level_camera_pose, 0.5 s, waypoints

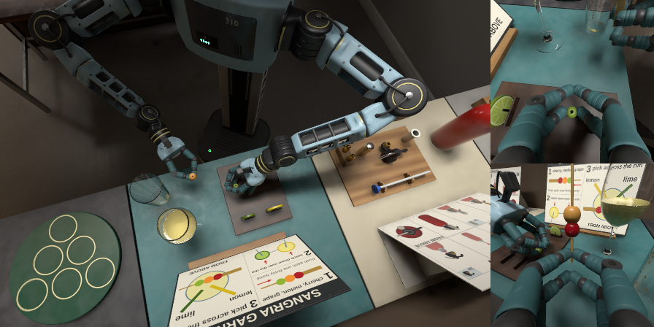R -134 708 198, 61 31 -73, -77 1 -64, 0, tips 19 -6 130, 19 6 130, -19 2 128, -19 -8 129. L -5 745 177, -63 73 -27, -40 0 92, 0, tips 19 8 131, 19 -5 131, -19 -15 131, -19 14 131. Camera 795, 5 95 32, 100 -5 0
R467677300561531427423501436000t500500500i500500500m500500500r500500500 L499686294437573473460500592000t500500500i500500500m500500500r500500500

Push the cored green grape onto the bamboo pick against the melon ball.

Rt500525484i500462467m500469473r500534474 L496659296434571477456488589000t500496499i500506498m500506498r500494498
